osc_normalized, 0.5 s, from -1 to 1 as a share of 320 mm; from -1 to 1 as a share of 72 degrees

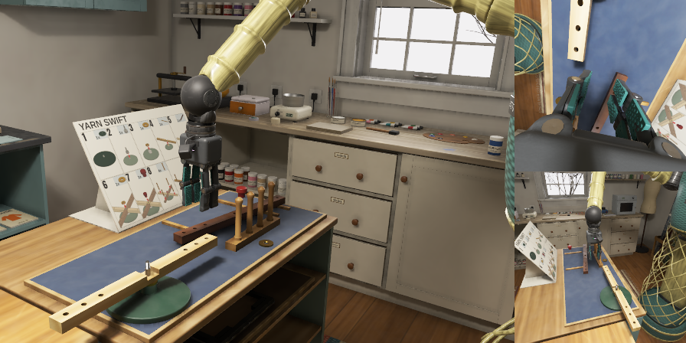R 774 -133 140, 0 0 -100, 93 -36 0, 40. Base. Camera 377 867 525, 25 -93 -28, -96 -27 4

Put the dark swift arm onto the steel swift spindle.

[-0.020, -0.371, -0.125, -0.002, -0.002, -0.037, 0.29, 0.000, 0.000, 0.000]
